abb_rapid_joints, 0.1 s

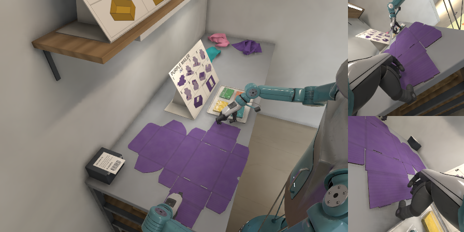R joints 22 45 -23 96 67 -54 -31, 492 -269 792, 7 7 -99, 70 71 10, 29, tips 16 17 107, 16 77 107, 6 44 75. L joints 31 31 -10 77 75 -87 -77, 486 274 793, 2 -10 -99, -18 98 -10, 29, tips 16 -16 107, 16 -77 107, 6 -44 74. Torso joints 297. Base. Camera 279 606 1667, 38 -62 -68, -86 -50 -2
T_ROB_R: MoveAbsJ [21.7,44.9,-22.9,96.2,67.1,-53.5,-31.2], vmax, fine, tool0;
T_ROB_R: g_MoveTo 29.1;
T_ROB_R: Set_thumb [15.6,16.6,106.8];
T_ROB_R: Set_index [16.1,77.4,107.1];
T_ROB_R: Set_middle [6.2,43.9,74.7];
T_ROB_L: MoveAbsJ [31.3,31.0,-10.3,76.5,74.5,-86.9,-76.5], vmax, fine, tool0;
T_ROB_L: g_MoveTo 29.0;
T_ROB_L: Set_thumb [15.8,-16.5,106.9];
T_ROB_L: Set_index [16.1,-77.1,107.4];
T_ROB_L: Set_middle [6.2,-43.8,74.4];
Set_torso [296.7];
Set_base [0.0,0.0,0.0];

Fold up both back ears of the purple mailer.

T_ROB_R: MoveAbsJ [21.5,44.7,-22.9,96.1,66.6,-53.1,-30.8], vmax, fine, tool0;
T_ROB_R: Set_thumb [15.5,16.5,106.7];
T_ROB_R: Set_index [15.9,77.2,107.0];
T_ROB_R: Set_middle [6.2,43.9,74.5];
T_ROB_L: MoveAbsJ [31.2,30.8,-10.3,76.1,74.4,-86.6,-76.9], vmax, fine, tool0;
T_ROB_L: g_MoveTo 29.3;
T_ROB_L: Set_thumb [15.7,-16.0,106.8];
T_ROB_L: Set_index [16.0,-77.7,107.1];
T_ROB_L: Set_middle [6.2,-43.9,74.8];
Set_base [0.0,0.2,0.0];
